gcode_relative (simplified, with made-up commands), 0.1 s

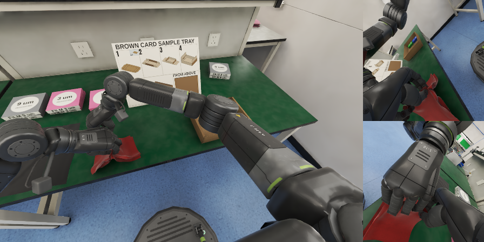R 493 145 85, 0 1 -100, -11 99 1, 0, tips 17 44 122, 23 57 125, 4 56 124, -12 52 122, -28 54 109. L 416 134 86, 20 -1 -98, -10 99 -3, 0, tips 15 -45 122, 21 -58 125, 4 -58 125, -13 -54 122, -28 -56 109. Base. Head -17 43. Camera 148 -23 536, 58 -22 -78, -29 -95 5

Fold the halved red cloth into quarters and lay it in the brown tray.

T1 G91 G1 X0.2 Y0.0 Z4.0
T2 G91 G1 X0.4 Y0.0 Z4.1
